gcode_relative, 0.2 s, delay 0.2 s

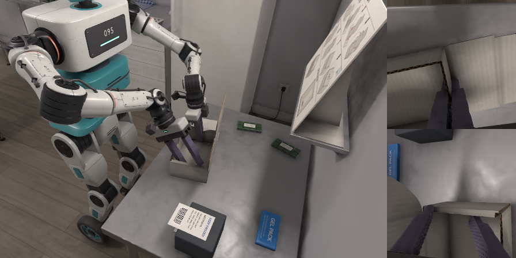R 537 -125 71, 60 -5 -80, -80 4 -60, 61. L 490 65 17, 18 3 -98, -13 99 1, 3. Base. Camera 770 -697 741, -29 71 -64, 91 42 5

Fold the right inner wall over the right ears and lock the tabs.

T1 G91 G1 X0.0 Y0.6 Z-7.9
T2 G91 G1 X0.0 Y0.0 Z0.0 A0.0 B0.0 C0.0 S0.0
